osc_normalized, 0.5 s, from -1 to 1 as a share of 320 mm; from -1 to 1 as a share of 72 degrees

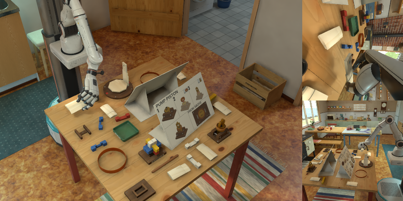R 598 -225 97, -15 -72 -68, 99 -8 -13, 32, tips 21 30 176, 22 103 178, 9 64 89, -14 61 80, -31 59 72. Base. Camera 2013 -789 1464, -58 46 -68, 62 78 0

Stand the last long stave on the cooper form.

[-0.042, 0.167, 0.085, 0.137, 0.054, 0.000, 0.75, 0.000, 0.000, 0.000, 0.000, 0.000, 0.000, 0.000, 0.000, 0.000, 0.000, 0.000, 0.000, 0.000, 0.000, 0.000, 0.000, 0.000, 0.000]
